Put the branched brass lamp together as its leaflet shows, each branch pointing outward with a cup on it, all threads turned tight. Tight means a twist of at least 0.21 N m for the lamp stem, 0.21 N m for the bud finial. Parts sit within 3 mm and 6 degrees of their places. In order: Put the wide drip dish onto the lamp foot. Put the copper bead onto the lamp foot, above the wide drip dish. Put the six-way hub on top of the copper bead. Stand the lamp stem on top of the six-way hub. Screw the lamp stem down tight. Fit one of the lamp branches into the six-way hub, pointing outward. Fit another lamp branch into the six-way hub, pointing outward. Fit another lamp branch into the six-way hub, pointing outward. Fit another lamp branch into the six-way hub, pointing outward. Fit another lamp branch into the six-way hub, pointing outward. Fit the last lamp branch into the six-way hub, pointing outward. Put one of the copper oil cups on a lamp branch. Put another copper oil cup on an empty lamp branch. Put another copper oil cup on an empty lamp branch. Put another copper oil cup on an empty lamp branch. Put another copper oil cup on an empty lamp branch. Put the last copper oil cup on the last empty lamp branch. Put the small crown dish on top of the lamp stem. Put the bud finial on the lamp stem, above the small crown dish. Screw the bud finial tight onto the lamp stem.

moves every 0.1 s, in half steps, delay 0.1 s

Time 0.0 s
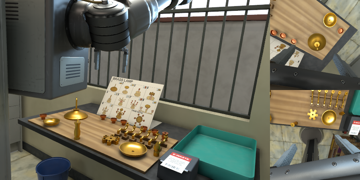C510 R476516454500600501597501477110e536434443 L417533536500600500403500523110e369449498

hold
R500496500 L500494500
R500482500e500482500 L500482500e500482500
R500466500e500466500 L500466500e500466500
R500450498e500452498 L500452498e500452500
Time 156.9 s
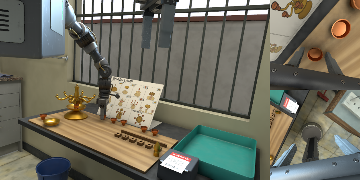C510 R511493359500600501523500403110e529411301 L457600548500600500495500400059e424479538

hold
hold
L500498500500500500460
L500498500500500500460
L500500498500500500460
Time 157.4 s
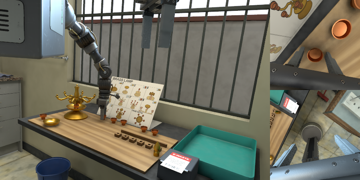C510 R511493359500600501523500403110e529411301 L458601548500600500495500400057e425479538

L500500498500500500460
L500500500500500500490
L500500500500500500490
L500492500500500500490
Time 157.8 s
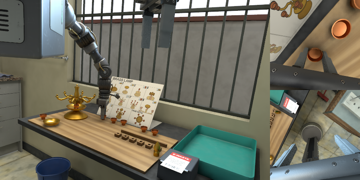C510 R511493359500600501523500403110e529411301 L458601548500600500495500400040e425479538

L500476500
L504454501
L511436503
L518416514
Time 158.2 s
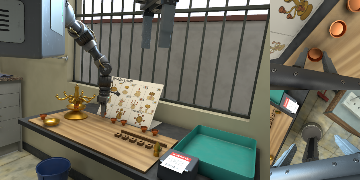C510 R511493359500600500523500403110e529411301 L458595548501600500495500400040e422476538

L518396532
L505384554
L482384575
L451400582
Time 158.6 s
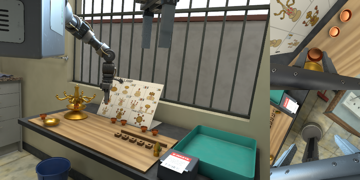C510 R511493359500600501523500403110e529411301 L460574556501600500495500400040e415467540

L422414583
L397432573
L379448561
L369462543
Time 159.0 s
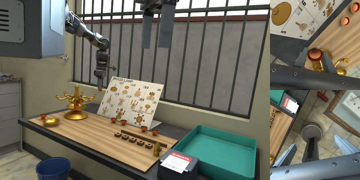C510 R511493359500600501523500403110e529411301 L444557572501600500495500400040e402461539

L361472529e409490475
L356480511e403488467
L358488494e402490461
L365494480e406488455
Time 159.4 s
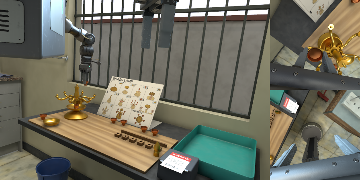C510 R511493359500600501523500403110e529411301 L416552577501600500495500400040e384458534

L381500470
L406508464
L429514462
L453518469
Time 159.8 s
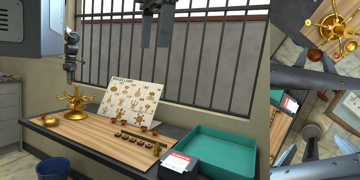C510 R510493359500600501523500403110e529411301 L394553571500600500495500400040e367456526

L474520480
L489518488
hold
hold
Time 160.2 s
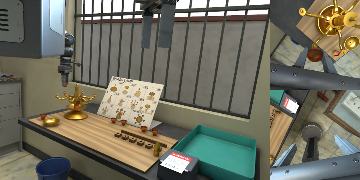C510 R511493359500600501523500403110e529411301 L389557567500600500495500400040e362455522

hold
hold
L499514502e503512503
L497530503500500502500e508520506
L497540505
